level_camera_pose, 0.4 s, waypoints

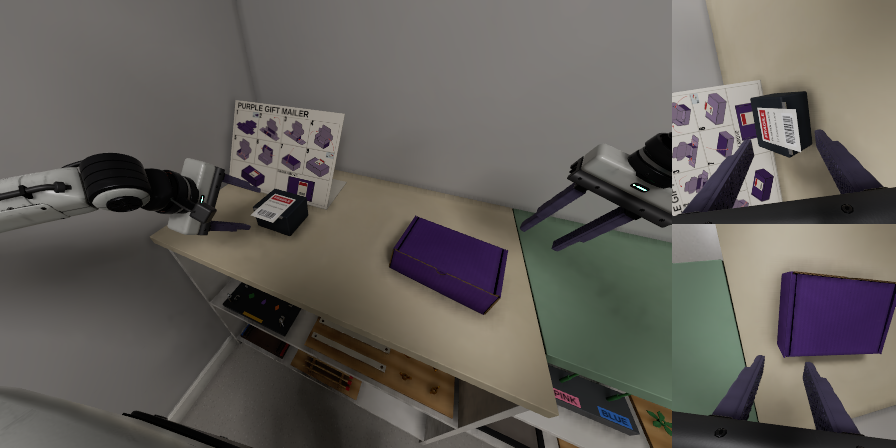R 410 308 316, -12 96 25, -75 -25 61, 52. L -211 333 430, 30 68 67, -28 73 -62, 83. Base. Head 15 42. Camera 1331, 0 67 74, 100 0 0
R602577329488596525425475561052 L447583358530568567472573438083 B500500500 E500500

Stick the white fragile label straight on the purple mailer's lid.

R603577329488596525425475561030 L451591369531568566472573438083
